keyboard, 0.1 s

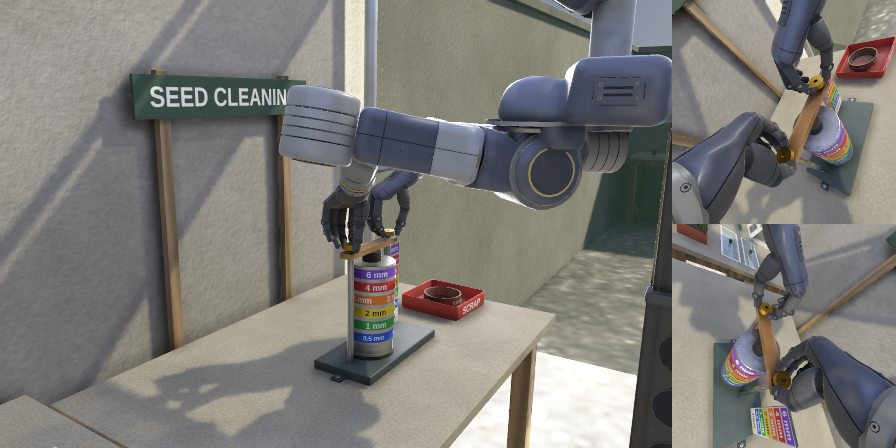R 117 284 1234, 0 100 0, -96 0 -29, 20, tips 15 29 124, 22 63 126, 4 66 126, -13 59 122, -27 61 110. L 34 285 1114, 0 100 -1, 29 -1 -96, 20, tips 16 -31 124, 21 -65 125, 4 -66 126, -13 -61 122, -28 -62 109. Base. Camera 561, 0 21 98, 100 0 0

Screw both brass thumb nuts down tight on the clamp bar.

R> e8 x15 L> e8 x15 thumb 0 2 1 index 0 -2 1
